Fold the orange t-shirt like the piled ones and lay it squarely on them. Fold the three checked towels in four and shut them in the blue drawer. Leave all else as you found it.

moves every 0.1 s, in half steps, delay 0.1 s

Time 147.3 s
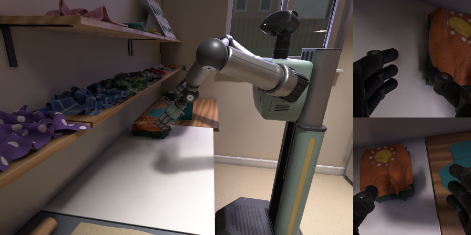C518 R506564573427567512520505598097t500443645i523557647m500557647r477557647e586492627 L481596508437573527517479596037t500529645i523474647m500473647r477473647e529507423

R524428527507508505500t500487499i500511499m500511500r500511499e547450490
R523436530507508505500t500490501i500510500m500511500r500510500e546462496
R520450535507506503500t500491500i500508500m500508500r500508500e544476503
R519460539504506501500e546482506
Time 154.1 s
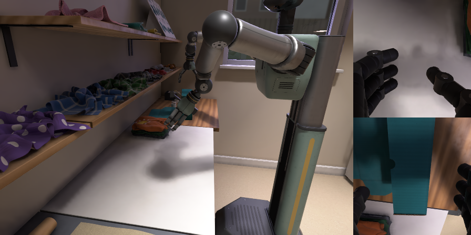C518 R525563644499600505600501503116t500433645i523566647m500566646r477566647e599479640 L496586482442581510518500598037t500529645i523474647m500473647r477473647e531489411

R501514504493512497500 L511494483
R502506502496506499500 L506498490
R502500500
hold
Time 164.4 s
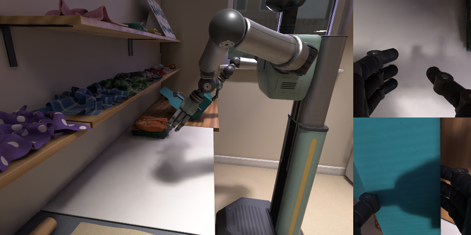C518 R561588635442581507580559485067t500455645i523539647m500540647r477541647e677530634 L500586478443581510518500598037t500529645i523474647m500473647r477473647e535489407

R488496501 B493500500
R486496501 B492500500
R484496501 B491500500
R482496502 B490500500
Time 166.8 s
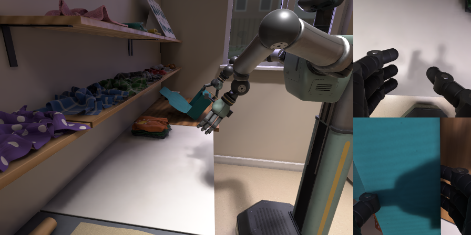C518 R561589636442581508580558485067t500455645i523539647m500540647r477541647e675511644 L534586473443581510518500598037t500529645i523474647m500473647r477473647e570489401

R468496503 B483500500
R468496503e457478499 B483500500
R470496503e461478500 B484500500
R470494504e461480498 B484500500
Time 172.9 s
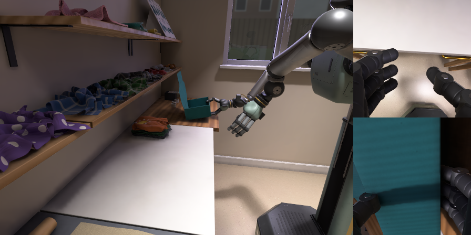C518 R566610634403522512522597492067t500455645i523539647m500540647r477541647e677532633 L566586467443581510518500598037t500529645i523474647m500473647r477473647e601489395

R501498485501500504500
R500498484
R500500484
R501500485501500504500
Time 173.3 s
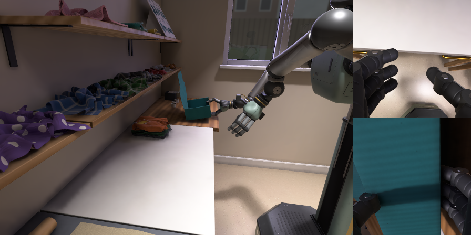C518 R566610631403521512520598493067t500455645i523539647m500540647r477541647e676533632 L566586467443581510518500598037t500529645i523474647m500473647r477473647e601489396

R502500489
R500498492
hold
hold
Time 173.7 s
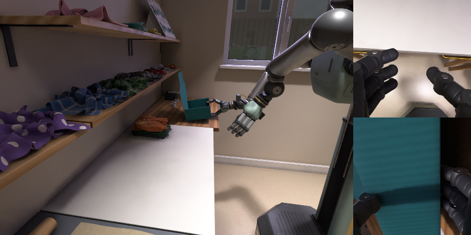C518 R565611629403520512519598493067t500455645i523539647m500540647r477541647e676534632 L566586467443581510518500598037t500529645i523474647m500473647r477473647e601489396

hold
hold
R502494498t500506500i500497500m500495500r500494500
R502492498t500502500i500499500m500498500r500498500
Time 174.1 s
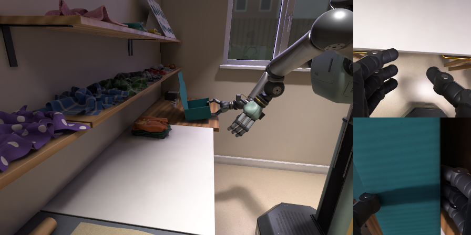C518 R565611629403520512519598493067t500455645i523539647m500540647r477541647e676534632 L566586467443581510518500598037t500529645i523474647m500473647r477473647e601489396

R502490500t500499500i500501500m500501500r500501500
R500490500500500500500
R500490498t500499500i500501500m500501500r500501500
R500492498i500501500
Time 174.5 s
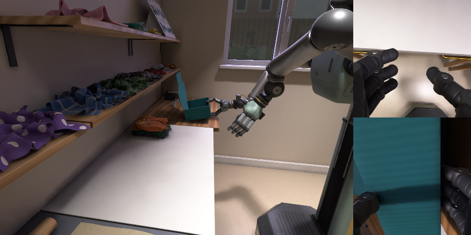C518 R565609629403520512519598493071t500453645i523541647m500542647r477543647e676533632 L566586467443581510518500598037t500529645i523474647m500473647r477473647e601489396

R502492498t500498500i500503500m500502500r500502500
R502492498t500494500i500509500m500508500r500507500
R502492498t500489500i500512500m500513500r500511500
R500492500t500489500i500512500m500512500r500511500
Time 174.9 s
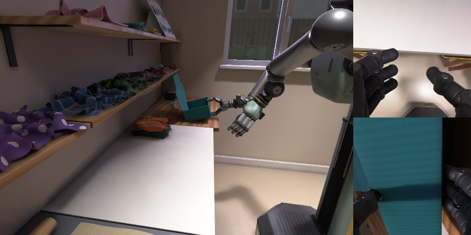C518 R565608629403520512519598493080t500450645i523547647m500547647r477548647e677533633 L566586467443581510518500598037t500529645i523474647m500473647r477473647e601489396

Rt500494500m500507500r500506500
hold
hold
hold
hold
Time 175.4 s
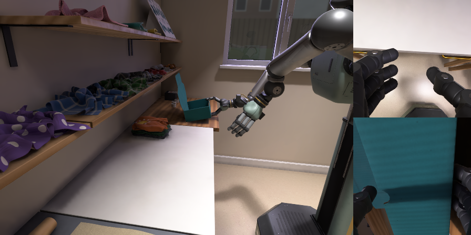C518 R565608629403520512519598493097t500442645i523556647m500556647r477556647e677532633 L566586467443581510518500598037t500529645i523474647m500473647r477473647e601489396

hold
R503496497
R505496497
R507496496
R507498496
R509498496
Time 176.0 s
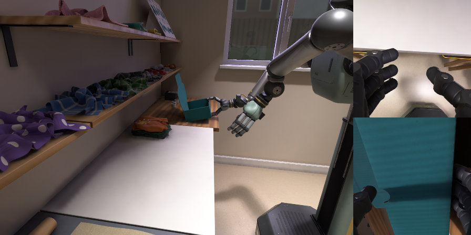C518 R565607629403520512519598493097t500442645i523556647m500556647r477557647e677532633 L566586467443581510518500598037t500529645i523474647m500473647r477473647e601489396

R511498495
R514498497
R516498497
R515496495
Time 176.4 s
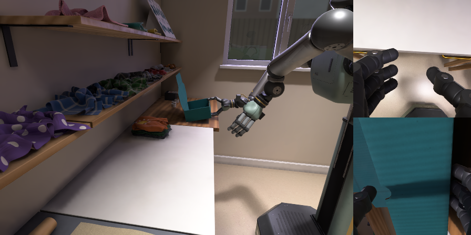C518 R567607629403520512519598493097t500442645i523556647m500556647r477557647e679532633 L566586467443581510518500598037t500529645i523474647m500473647r477473647e601489396

R515496495
R516498497
R518498496
R519494494
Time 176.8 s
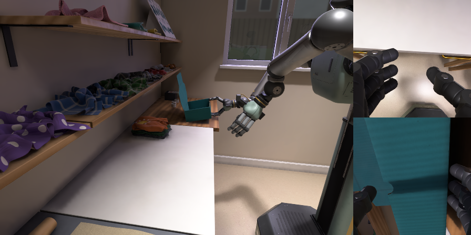C518 R571607628403520512519598493097t500442645i523556647m500556647r477557647e681532634 L566586467443581510518500598037t500529645i523474647m500473647r477473647e601489396

R523492493
R527490494
R531488493
R529486492
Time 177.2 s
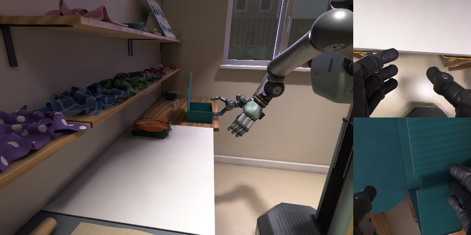C518 R575606627403520512519598493097t500442645i523556647m500556647r477556647e684530635 L566586467443581510518500598037t500529645i523474647m500473647r477473647e601489396

R529488494
R523490495
R518492496
hold
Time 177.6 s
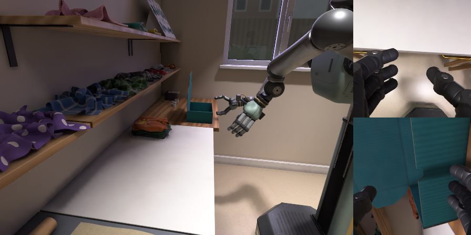C518 R581604626403520512519598493097t500442645i523556647m500556647r477556647e689528636 L566586467443581510518500598037t500529645i523474647m500473647r477473647e601489396

hold
hold
R514498491t500497500i500503500m500503500r500503500
R527496484t500493500i500507500m500507500r500506500
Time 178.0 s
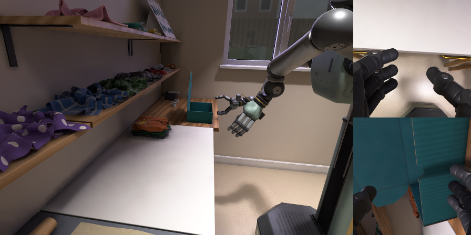C518 R582604626403520512519598493097t500442645i523556647m500556647r477556647e689528636 L566586467443581510518500598037t500529645i523474647m500473647r477473647e601489396

R540496475t500490500i500509500m500509500r500509500
R548496467t500491500i500508500m500508500r500508500
R554498457
R553498453
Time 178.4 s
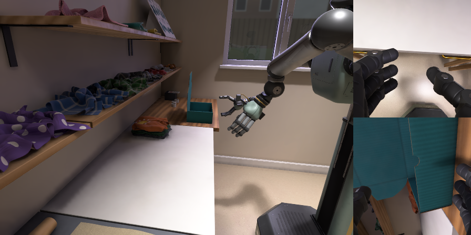C518 R590604621403520512520598493115t500433645i523565647m500565647r477565647e693528636 L566586467443581510518500598037t500529645i523474647m500473647r477473647e601489396

R550500450500500500500e518512498
R546498447499500496500
R539496444497500486500
R534498441495500479500
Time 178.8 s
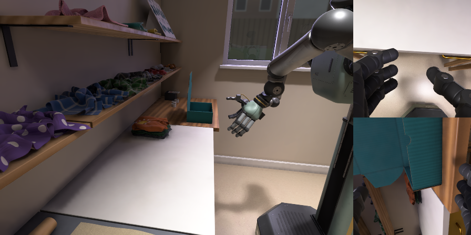C518 R601604611403522512521597492119t500431645i523567647m500567647r477567647e697529636 L566586467443581510518500598037t500529645i523474647m500473647r477473647e601489396

R532500440494500475500
R529500436494498473500
R526502433496498472500
R523504429496500472500
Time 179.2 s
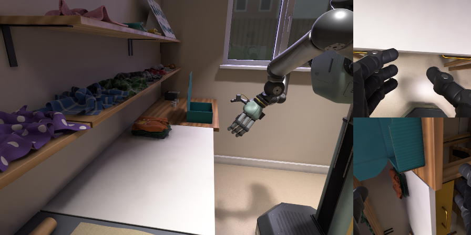C518 R608604598409540511539591489119t500431645i523567647m500567647r477567647e701525637 L566586467443581510518500598037t500529645i523474647m500473647r477473647e601489396

R519506428494500473500
R516506425494500473500
R511506428494500475500
R508506433495498477500
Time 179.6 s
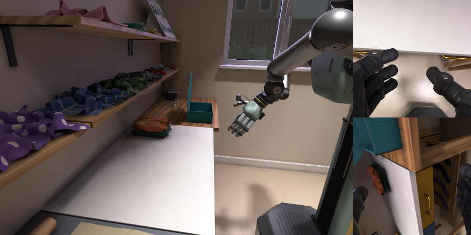C518 R612606583419558510557581485119t500431645i523567647m500567647r477567647e698527637 L566586467443581510518500598037t500529645i523474647m500473647r477473647e601489396

R505506448498498482500e460510496
R504504462499500488500
R502502479499500494500
R503500493
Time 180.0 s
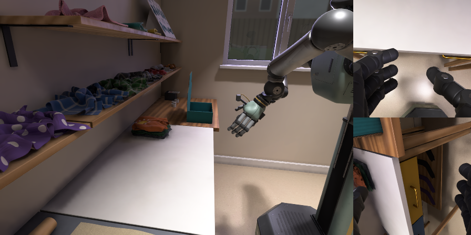C518 R613608571428569508568572484119t500431645i523567647m500567647r477567647e690530636 L566586467443581510518500598037t500529645i523474647m500473647r477473647e601489396

hold
hold
hold
hold
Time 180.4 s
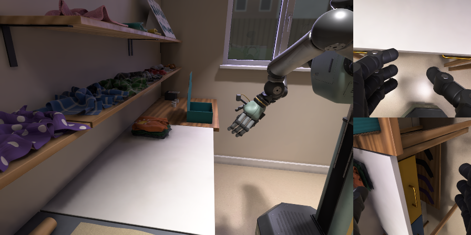C518 R613608570429570508568571484119t500431645i523567647m500567647r477567647e690530636 L566586467443581510518500598037t500529645i523474647m500473647r477473647e601489396

R503500497
R503502495
hold
hold
hold
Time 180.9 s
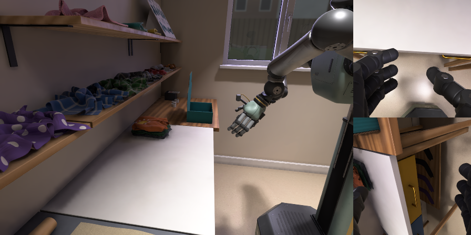C518 R613608570429570508568571484119t500431645i523567647m500567647r477567647e689531635 L566586467443581510518500598037t500529645i523474647m500473647r477473647e601489395

R503502497 L502502500
R503514497e500512500 L502514500e498516500
R502530500e500526500 L502530498e500530500
R502542500e498540500 L502544498e500544500
R502550498e496548499 L502552500e498552500
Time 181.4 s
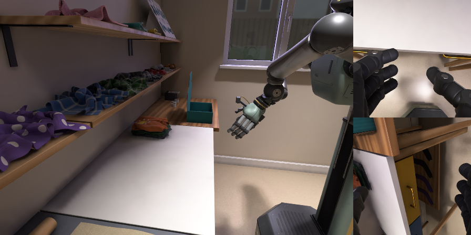C518 R614612570429570508568571484119t500431645i523567647m500567647r477567647e689534635 L566589467443581510518500598037t500529645i523474647m500473647r477473647e601492396

R502546498e498544498 L502544500e498546500
R502534498e500536500 L502532500e500536500
R503530497e500534500 L502530500e500534500
R504534499e498534500 L502534500e500536500
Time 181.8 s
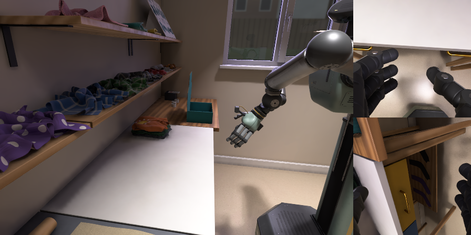C518 R613622570429570508568571484119t500431645i523567647m500567647r477567647e689543635 L566599467443581510518500598037t500529645i523474647m500473647r477473647e601502396

R502534500e498534500 L500534498e500536500
R502534498e500536500 L502534498e500536500
R502532498e500532500 L502530500e500534500
R502526498e500528502 L502524500e502530500
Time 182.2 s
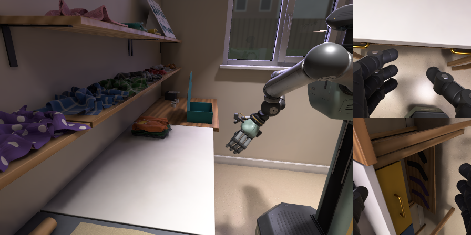C518 R614630570429570508568571484119t500431645i523567647m500567647r477567647e689551635 L566607467443581510518500598037t500529645i523474647m500473647r477473647e601510396

Re505518503 L502512500e504520499
hold
hold
L502500498
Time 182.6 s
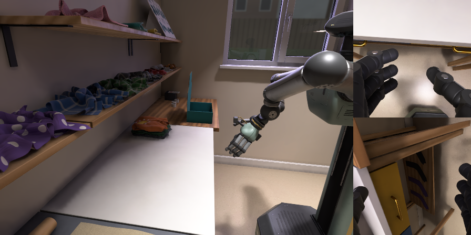C518 R613633570429570508568571484119t500431645i523567647m500567647r477567647e690555635 L566611467443581510518500598037t500529645i523474647m500473647r477473647e601514395

hold
Li500499500
R503498497502498498500 L505500495502498502500t500502500i500497500m500498500r500498500
R503496495507496494500 L508500492506496501500
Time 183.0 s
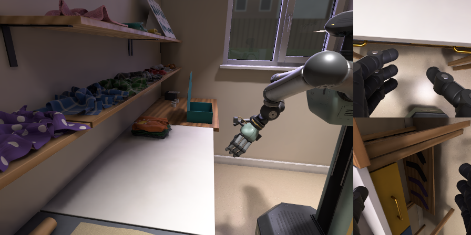C518 R613633570429570508568571484119t500431645i523567647m500567647r477567647e689555635 L566611467443581510518500598037t500529645i523473647m500473647r477473647e601514395

R500492492513492493500 L511502485511492502500m500498500
R499488486514488491500 L510502481513490503500
R499490484512488489500 L511504483513492501500
R500492490510490492500 L508502488511494502500
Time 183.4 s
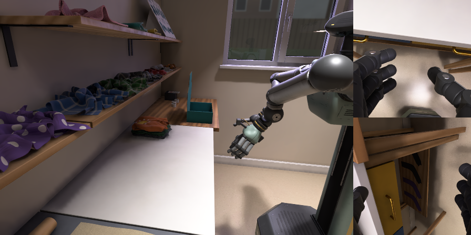C518 R613632569432573509573568493119t500431645i523567647m500567647r477567647e688553636 L568611464441580513513493599041t500530645i523471647m500471647r477471647e604516390

R505494493509492494500 L506502489509494502500e513522475
R508498488507492492500e458494495 L506502489506494501500e510526473
R505498493508494492500e437496491 L506502490506494501500e513524477
R502498498511494494500e423496484 L504502489507496503500e515520474
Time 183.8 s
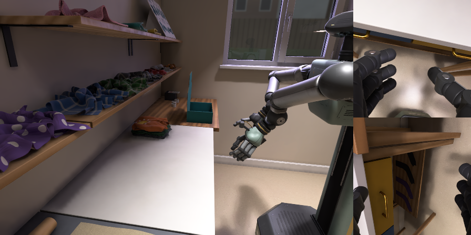C518 R613630566435576509576565502119t500431645i523567647m500567647r477567647e683550636 L569612462440578515508487599041t500530645i523471647m500471647r477471647e607521384

R503498497510494492500e407502475 L506502489509496502500e519518475
R500494500511494494500e396498464 L506504489508494500500e519516473
R498492498511494494500e391484459 L506504489508494500500
R497492497510492492500e391460450 L505504487509494502500
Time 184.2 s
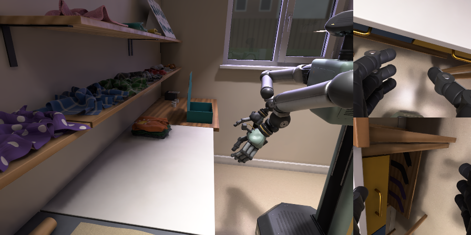C518 R612628565438577512578561511119t500431645i523567647m500567647r477567647e665549630 L570613460438577517504481598041t500530645i523471647m500471647r477471647e611525378

R496488493514490489500e376420431 L505504485511492504500
R496484493520488487500e372398413 L506508480515488503500
R494478491524486487500e389400406 L507510476517488502500
R493478487525486484500e417416410 L506514472519486502500e564542447
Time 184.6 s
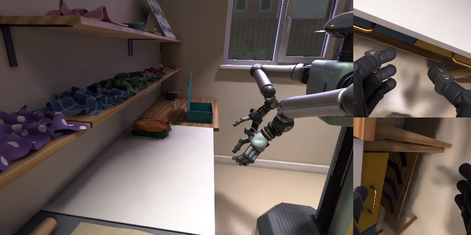C518 R611625564441580514580555523119t500431645i523567647m500567647r477567647e640535617 L570614457436574520498473596041t500530645i523471647m500471647r477471647e617529371

R493476485525486482500e441428419 L504514472519486504500e568544448
R492474483525484482500e455430424 L502514473519486504500
R492472481523484485500e466432430 L503514475519486504500
R490472482521484485500e479434431 L501516475519486504500
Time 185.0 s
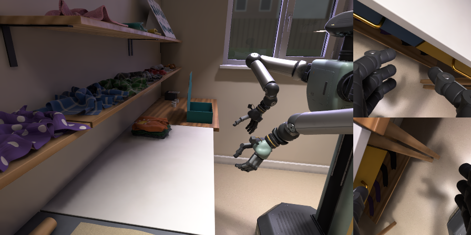C518 R609620561449583523582539541119t500431645i523567647m500567647r477567647e626518598 L571618451432570523490460591041t500530645i523471647m500471647r477471647e631537361

R490472482521482485500e487434429 L500518473519486504500
R490472482521482485500e491438432 L500516473519488504500e537520482
R490472482521484485500e496442433 L498516474519488504500e530518487
R487470480521484485500e501442432 L498518474519486504500
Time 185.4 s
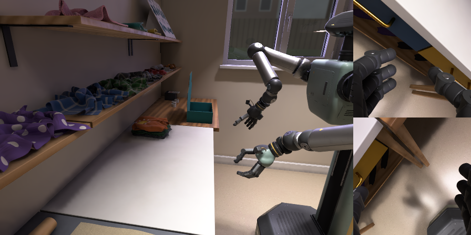C518 R606614557454583531579522557119t500431645i523567647m500567647r477567647e622503583 L571622445428564526482447583041t500530645i523471647m500471647r477471647e641541356

R487468480523484485500e504444434 L498518474519486504500
R487468480521484485500e510450434 L498518474519486504500
R486466481516480490500e517448449 L496520474521484504500
R484466483507476496500e524452480 L494520473524482505500e502518502
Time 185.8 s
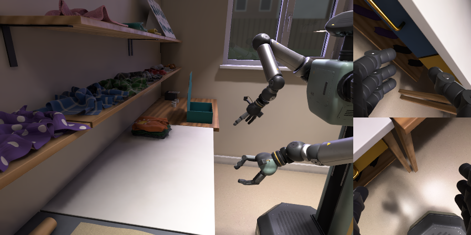C518 R603607552459582539573503569119t500431645i523567647m500567647r477567647e624491568 L570626439423558527476435572041t500530645i523471647m500471647r477471647e644544355

R484466483500476500500e527464510 L492520475524482505500
R482462482498476500500e526472525 L492524475524482505500
R477458480500474500500e527474531 L486526474526482505500
R473458479500474500500e525482540 L484530473526482505500
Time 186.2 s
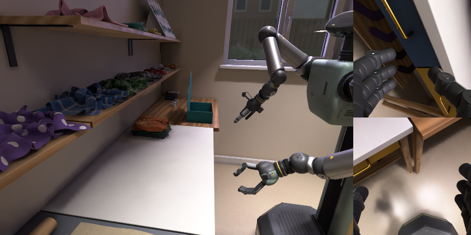C518 R599599547454582534559500581119t500431645i523567647m500567647r477567647e629482567 L567631433418551526469422555041t500530645i523471647m500471647r477471647e644547355

R471456480500474500500e522490546 L481532471524480505500e485532514
R471454480500474500500 L479530472524480505500
R469452478498474500500 L478532474524482505500
R467452479498476500500 L476532475524482505500
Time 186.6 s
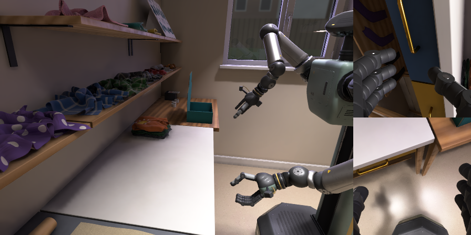C518 R592590542448582524541499591119t500431645i523567647m500567647r477567647e635479576 L563638426413543523466413534041t500530645i523471647m500471647r477471647e641553358

R467452481500476500500 L476534475524482505500
R471456480500478502500 L478530476522484505500
R476464483500482502500 L481524480517486504500
R483474489500486500500 L486516485513490501500
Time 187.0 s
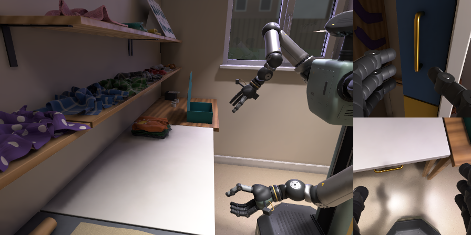C518 R584580537445582514524500597119t500431645i523567647m500567647r477567647e641476583 L557645420409536519466407514041t500530645i523471647m500471647r477471647e637561362

R492482493498492500500 L494508491506494501500
L498502498
hold
hold
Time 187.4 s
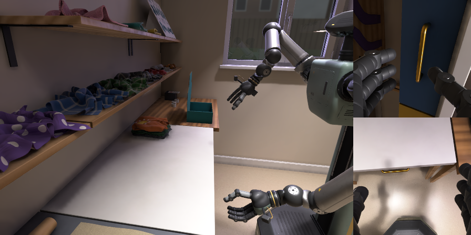C518 R582576535444582510518500598119t500431645i523567647m500567647r477567647e642476585 L555648418408534517466406506041t500530645i523471647m500471647r477471647e636564364

R500500502
hold
L502496502
hold
hold
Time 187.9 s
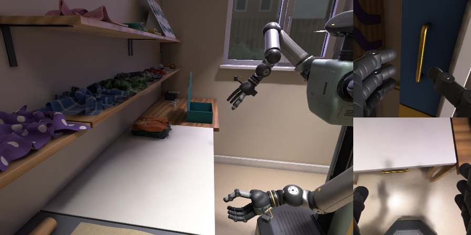C518 R581576535444582510518500598119t500431645i523567647m500567647r477567647e642476585 L555648418408534517466406506041t500530645i523471647m500471647r477471647e636564364

L500498502t500499500i500501500m500501500r500501500
L497496503500500502500t500495500i500505500m500504500r500505500
L493496504501500504500i500506500m500505500
L488496503501500504500t500496499i500502499m500502499r500502499
L484496503501500506500t500488497i500506499m500506499r500506499
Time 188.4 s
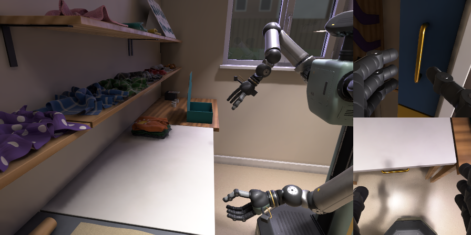C518 R581576535444582510518500598119t500431645i523567647m500567647r477567647e642476585 L554647418407533517467406506035t500527645i523474647m500474647r477475647e635564364

L479496505502500508500t500498500i500501500m500501500r500501500
L479498505502500508500t500494498i500504499m500503499r500504499
L477498505t500504501i500499500m500500501r500499500
L477498505
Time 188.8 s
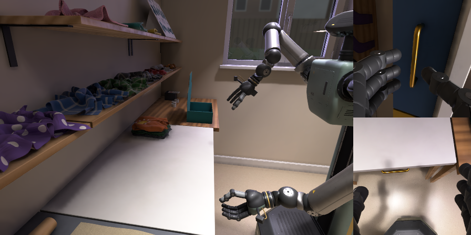C518 R581576535444582510518500598119t500431645i523567647m500567647r477567647e642476585 L549647419406528517472404505026t500521644i523477646m500477646r477478646e634566366

L477500505m500499501
L479502505
L477504507
L477504507
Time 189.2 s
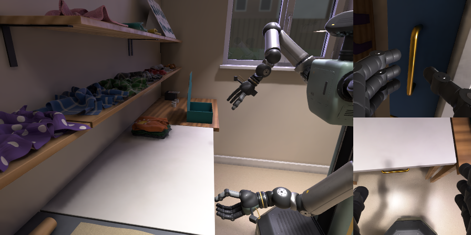C518 R581576535444582510518500598119t500431645i523567647m500567647r477567647e642476585 L544648420406528517473404505030t500524645i523477646m500477647r477477646e632567368

L479506507
L482506504e483506516
L487506505
L490502502
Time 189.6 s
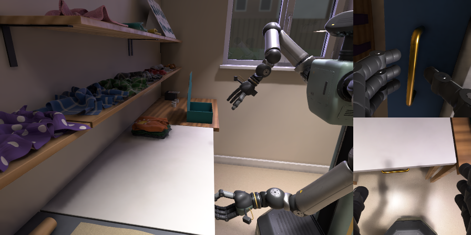C518 R581576535444582510518500598119t500431645i523567647m500567647r477567647e642476585 L539650421406528517472404505030t500525645i523477646m500477647r477477646e629569371

hold
R504498501
L502498502500500502500
hold
